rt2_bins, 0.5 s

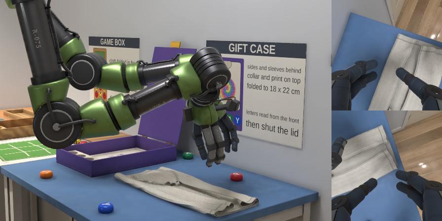R 497 -246 145, 19 5 -98, 1 -100 -5, 32, tips 0 -25 145, 12 24 147, -12 24 146. L 598 -146 131, 34 -12 -93, -82 -53 -23, 32, tips 0 25 146, 12 -24 147, -12 -24 147. Base. Camera -57 -1355 454, 37 92 -16, 93 -37 0

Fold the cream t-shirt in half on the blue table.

0 128 128 128 128 128 128 190 128 128 128 128 128 128 128 128 128 137 116 131 129 162 192 190 128 128 128 128 128 128 128 128 128 128 128 128
